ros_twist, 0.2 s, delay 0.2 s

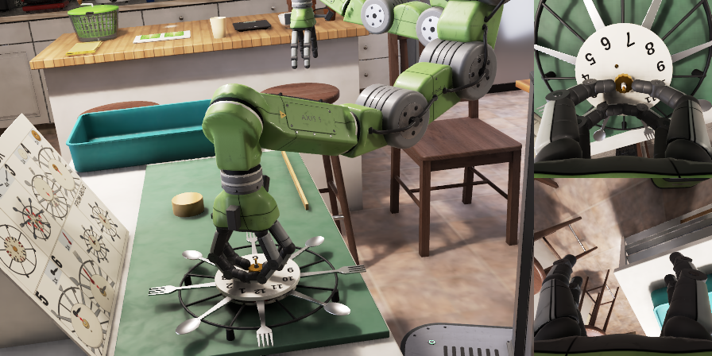R 516 -465 985, 0 0 -100, 0 100 0, 126, tips 18 -74 147, 18 74 147, -18 74 147, -18 -74 147. L 422 585 869, 0 0 -100, -99 13 0, 19, tips 19 18 131, 18 -17 131, -18 -6 129, -18 5 130. Base. Camera 170 1389 1362, 24 -90 -37, -97 -23 -8

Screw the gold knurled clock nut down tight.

right_twist: {linear: {x: 0.001, y: 0.002, z: 0.001}, angular: {x: 0.00, y: 0.00, z: 0.00}}
right_gripper: {position: 0.126}
right_thumb: {thumb_x: 0.000, thumb_y: 0.000, thumb_z: 0.000}
right_index: {index_x: 0.000, index_y: 0.000, index_z: 0.000}
right_middle: {middle_x: 0.000, middle_y: 0.000, middle_z: 0.000}
right_ring: {ring_x: 0.000, ring_y: 0.000, ring_z: 0.000}
left_twist: {linear: {x: 0.025, y: -0.030, z: -0.001}, angular: {x: -0.01, y: 0.00, z: -2.17}}
left_gripper: {position: 0.004}
left_thumb: {thumb_x: 0.000, thumb_y: 0.000, thumb_z: 0.000}
left_index: {index_x: 0.000, index_y: 0.000, index_z: 0.000}
left_middle: {middle_x: 0.000, middle_y: 0.000, middle_z: 0.000}
left_ring: {ring_x: 0.000, ring_y: 0.000, ring_z: 0.000}
cmd_vel: {linear: {x: 0.000, y: 0.000}, angular: {z: 0.00}}
